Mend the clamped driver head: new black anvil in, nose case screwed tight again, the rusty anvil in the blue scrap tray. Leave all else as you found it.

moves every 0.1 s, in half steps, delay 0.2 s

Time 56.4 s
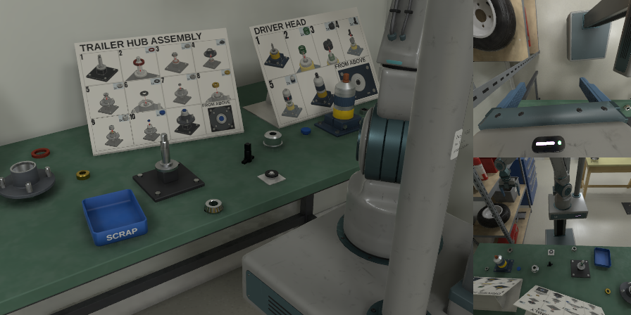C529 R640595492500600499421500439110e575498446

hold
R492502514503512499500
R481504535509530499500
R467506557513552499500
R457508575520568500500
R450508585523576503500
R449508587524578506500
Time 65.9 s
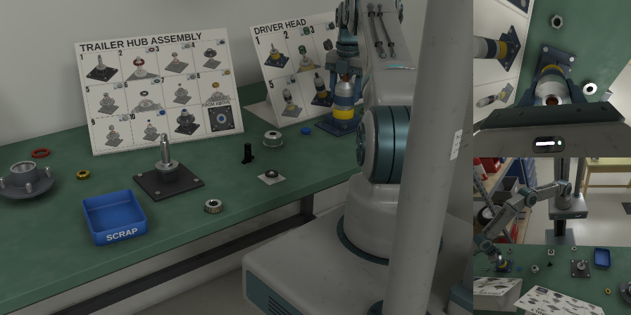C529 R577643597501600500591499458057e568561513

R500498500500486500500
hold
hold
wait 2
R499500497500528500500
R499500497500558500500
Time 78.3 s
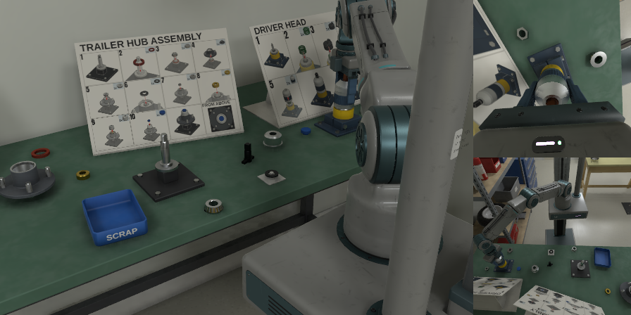C529 R577642597501600499546499411057e566561513

R498502499502406501500
R498502499502424501500e505494498
R498502499502448501500
R498502499502470501517
hold
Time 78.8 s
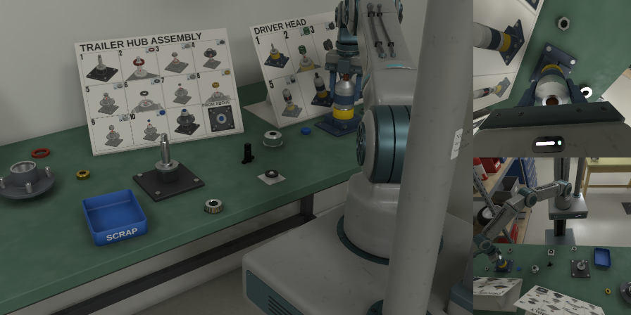C529 R577642597501600500595499468058e568561513

R500500500
R502498501500500500500
hold
R500500500
hold
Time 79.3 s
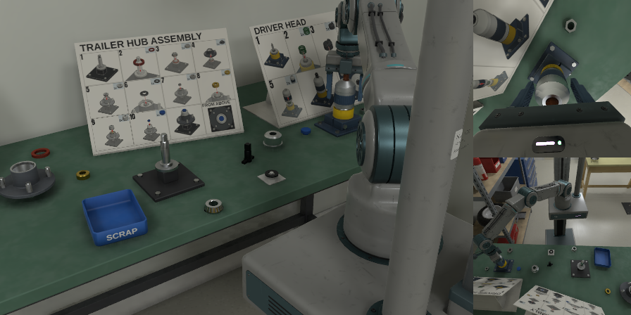C529 R577643597501600500596499471074e568561513

hold
R500500500500526500500
R500500500500558500500
R500500500502586501500
R500500500500604500500
R500498500500614500500
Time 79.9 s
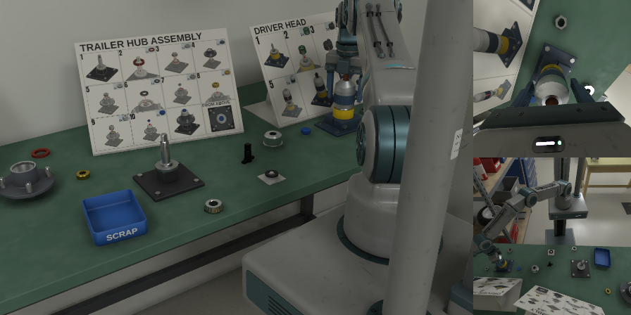C529 R577643597501600500573500432074e567560513

R500500500500616500500
R498500499500616500500
R500500500500616500500
R500500500500616500500
R500500500500616500500e480506502
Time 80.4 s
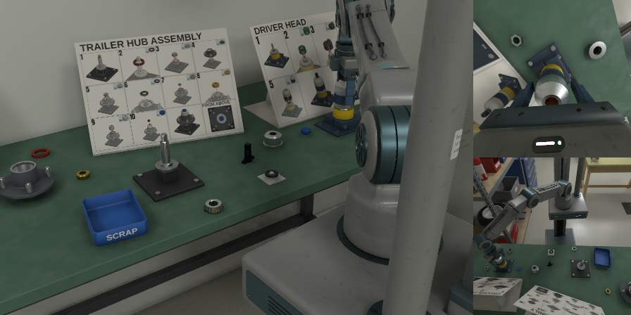C529 R577642597501600500488500401074e563561513

R501500498499616502500
R498500499499614502500
R500500500500616500500
R500500500500616500500
R500500500500616500500
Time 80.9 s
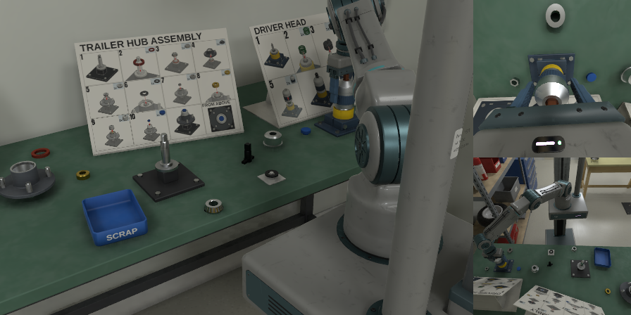C529 R577642597501600500405501470074e559562514

R502500501500616500500
R500500500500616500500
R498500499500614500500e482510501
R500500500499614502500
R500500500499614502500
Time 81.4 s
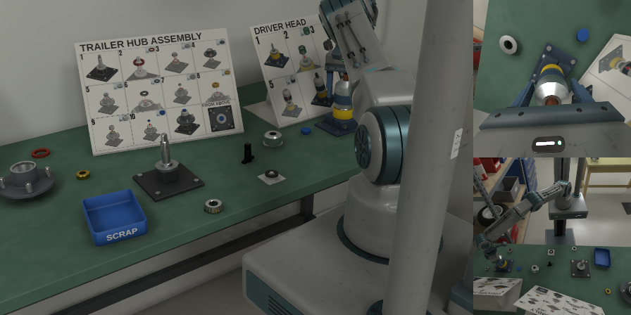C529 R577642597501600500425501567074e555564514

R500498500500606500500
R500500500500590500500
R500500500500562500500
R500500500500538500460
R500500500500518500460
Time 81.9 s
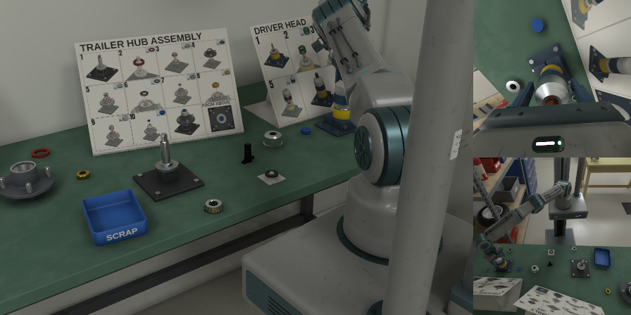C529 R577642597501600500493501600074e554566514

R500500500500506500460
hold
R500498500502500501460
R500498500502500501490
R500498500500500500490
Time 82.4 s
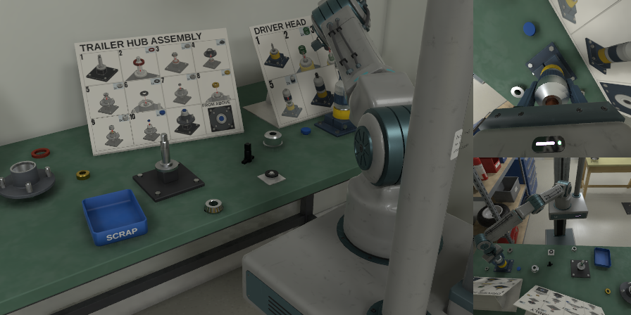C529 R577642597501600500499500600057e553566514

R500498500502500501490
hold
hold
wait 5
R500496500500474500500
R500496500502446501500
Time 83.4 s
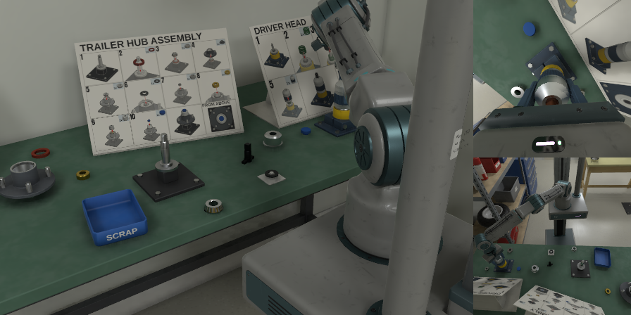C529 R577642597501600499497501600057e553566514

R500496500503418499500
R500496500503402499500e498492499
R500496500502392501500
R500496500502390501500
R500498500502390501500
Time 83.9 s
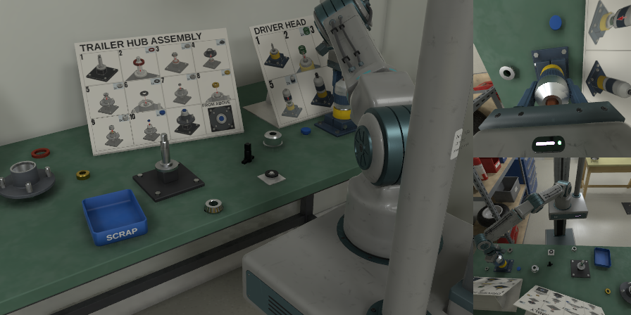C529 R577642597501600499433501574057e555565514

R500498500502390501500
R500498500502390501500
R500498500502390501500
R500498500502392501500
R500498500502392501500
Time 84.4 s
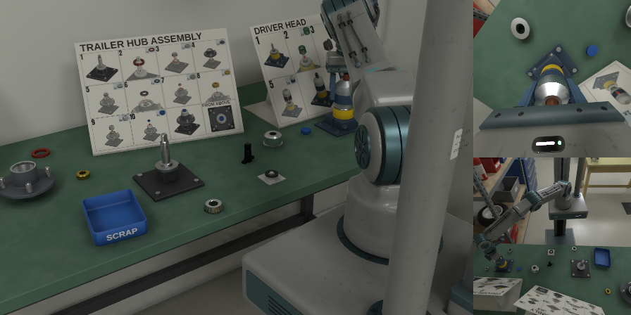C529 R577642597501600499401501484057e558563514

R500496500502390501500
R500496500500390500500
R498496499500390500500
R498494499500390500500
R498494499500390500500
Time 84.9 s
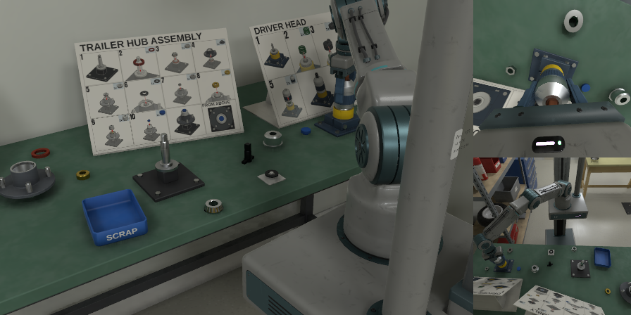C529 R577642597501600500467500405057e562561513

R500494500500390500500
R500494500500390500500e511496496
R501492498500390500500
R501492498500392500500
R501492498500394500500
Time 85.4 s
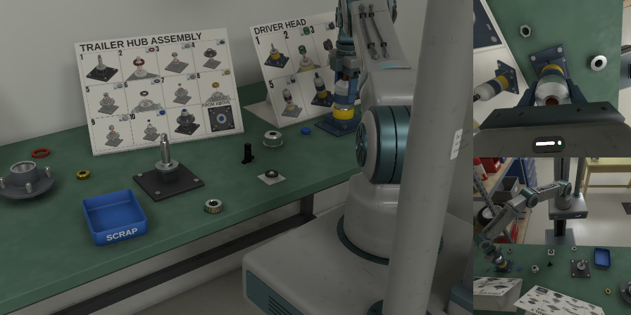C529 R577642597501600500561499421057e566560513

R499490497500408500500
R499492497500428500500
R498500499500460500500
R500502500
hold
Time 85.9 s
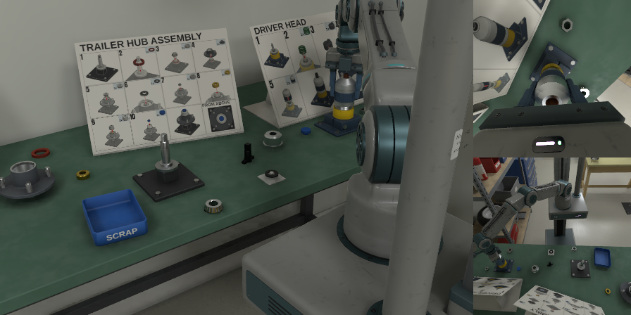C529 R577641597501600500596499470057e569559512

R500500500500500500500
hold
R500498500
R501488498
R501474498500502500500
R500456500500510500500
R500440500500520500500
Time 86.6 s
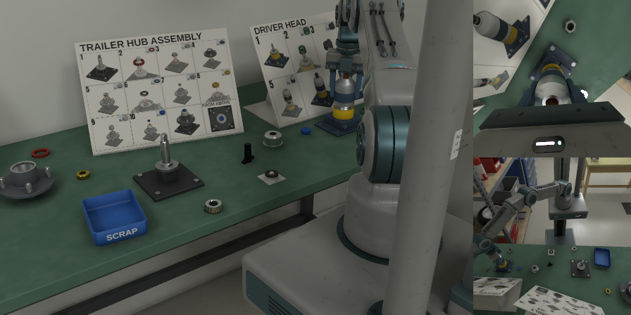C529 R577639597501600500596499471057e569558512

R500422500500538500500
R499412497500554500500
R498424499500550500500
R498446499500538500500
R500472500499520502500
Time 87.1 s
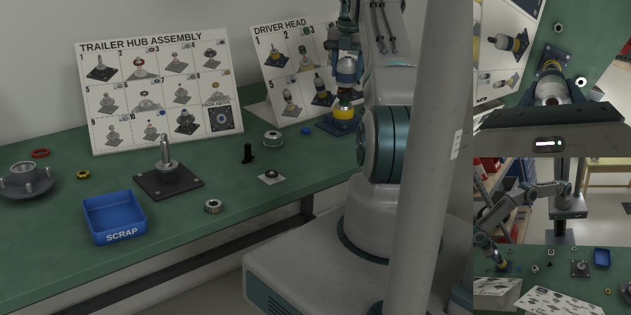C529 R577620597501600501580499440057e567552510

hold
hold
hold
hold
hold
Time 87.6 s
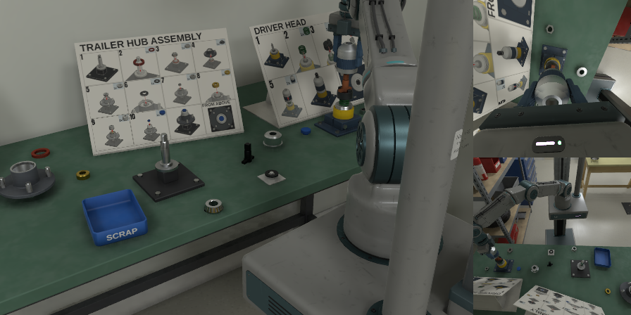C529 R577617597500600500575500433057e568552510

hold
R500500500
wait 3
R487498475500498500500
R473498447500494500500e472414458
R457494418501488498500e463390439
R450496403500486500500e467392429
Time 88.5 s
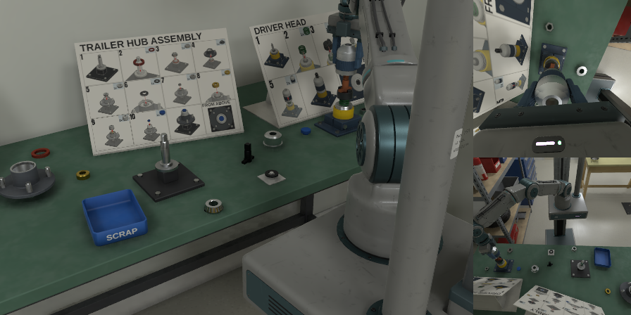C529 R575617593500600500576500435057e565544506

R448506397498486499500e474404428
R452520399498486499500e479428439
R458550416498484499500
R467578436497484501500
R481600463499486502500
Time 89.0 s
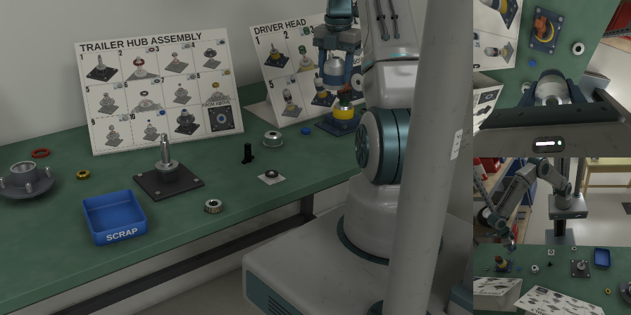C529 R561624567501600500585500447057e558522490

R494612484499486502500
R500616496500486500500
R500612500500486500500
R500586500502490501500
R500560500502494501500
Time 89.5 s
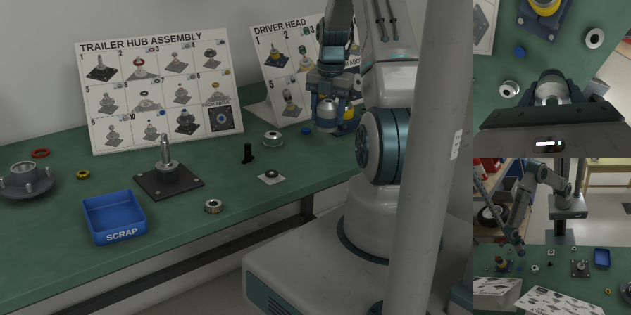C529 R560650563500600500590500457057e559532498

R500534500
R500518500500498500528
R500506500
R500504500
hold
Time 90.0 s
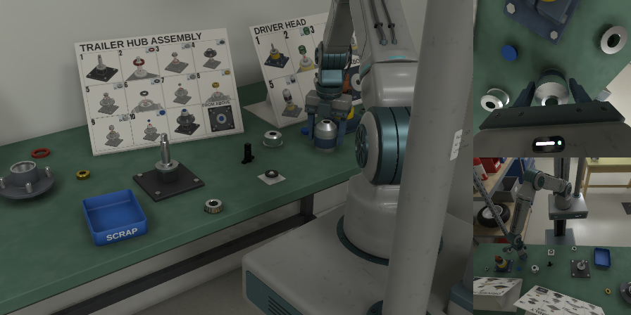C529 R560659563500600500592500460085e560537502

hold
hold
R500478500e491486492
R500452500
R500428500
R502416501503500499475
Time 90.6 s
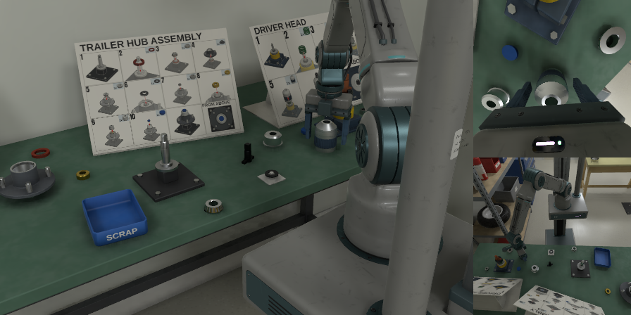C529 R559653563500600500592500460085e559534500

R508404517516498494500
R513400530529498488500
R522400544537498485500
R531404559539496484500
R539422576542496483500
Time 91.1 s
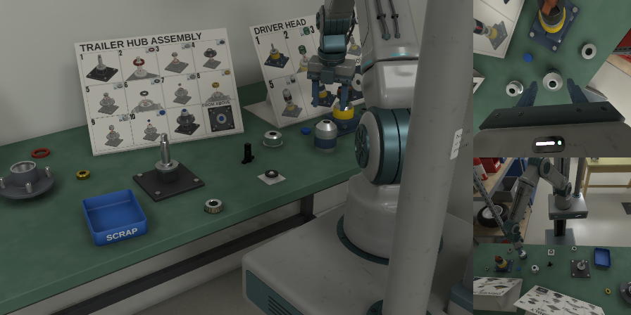C529 R563628570508597521592501462060e557520488

R545444589542496483500
R547472592539498484500
R546494585535498485500
R532510562527498488500
R517514536518498493500
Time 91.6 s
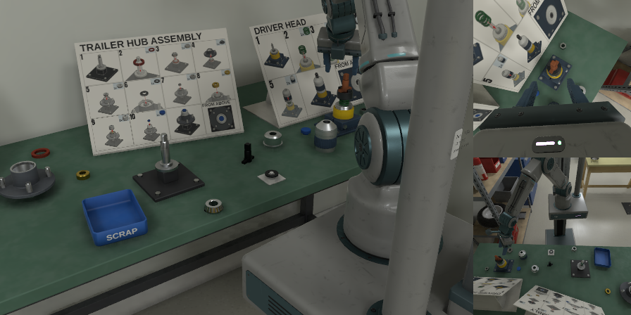C529 R574618592519583552594500465060e554520487

R509512515
hold
R500502500501500498500
hold
hold
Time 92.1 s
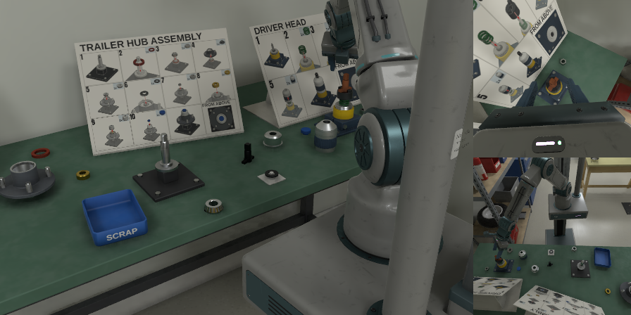C529 R576620595521579557594500466060e552523490

R502500501
hold
hold
R501510503500500500482
R503522508
R505534513
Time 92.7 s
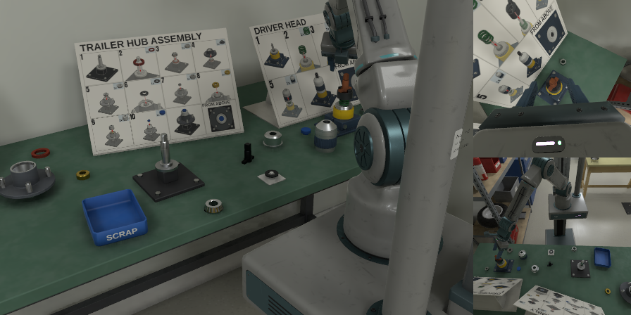C529 R576621595521579557594500466051e552523490

R506538516
R505536513
R504530511
R503520508
R502512505
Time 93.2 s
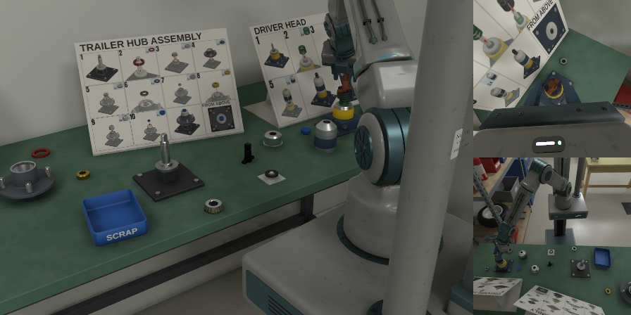C529 R577629598521579557594500466042e553529496

hold
hold
R500498500500500500460
R500500500500500500460
R500500500500500500473
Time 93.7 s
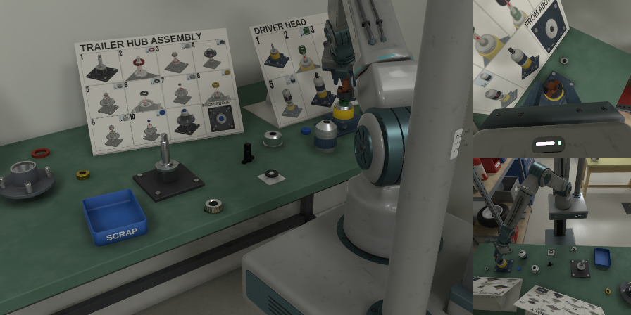C529 R578631599521579557594500466041e553531497

hold
hold
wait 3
R500486500
R497468497
R482450486500496500500e497468472
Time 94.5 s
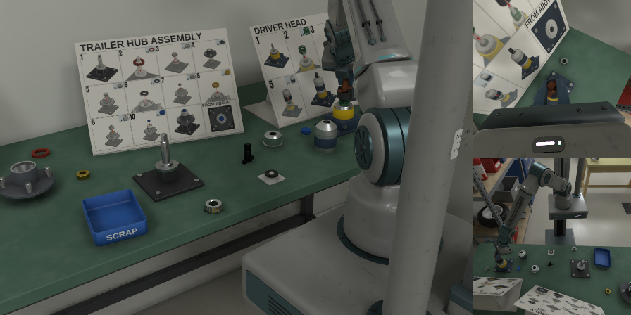C529 R578631599521579557594500466016e553530496

R464446472497490501500e493458460
R438460452496484500500e486452452
R420478433494482499500e481452448
R409492424494480499500e479456447
R407498423496480500500
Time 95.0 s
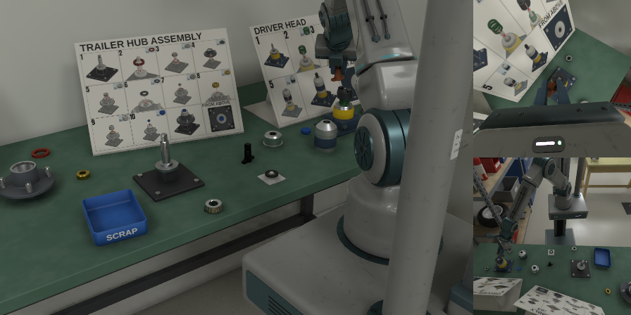C529 R564620588514581557597499477016e550520486

R406500425496478500500
R406500425496478500500
R407500423496478500500
R409500424496478500500
R409500424496478500500
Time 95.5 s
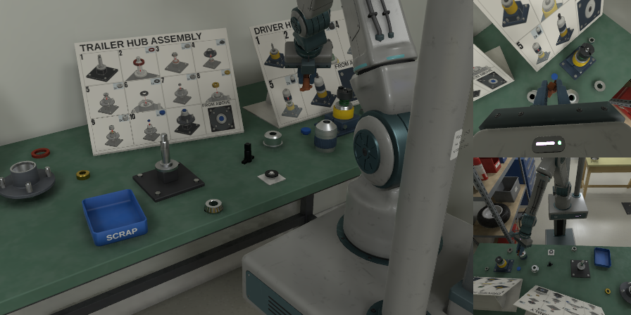C529 R539620568503583556600498496016e543511473

R407500423497480501500
R407500423497480501500
R407500423497478501500
R409502424497478501500
R409500424497478501500
